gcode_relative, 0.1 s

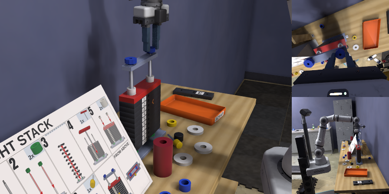R 529 -142 1142, 1 0 -100, -49 -87 -1, 31. Camera 347 801 1378, 19 -90 -39, -98 -21 0

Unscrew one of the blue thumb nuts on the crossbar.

G91 G1 X-0.6 Y-0.3 Z0.5 A0.0 B0.2 C-0.5 S42.3
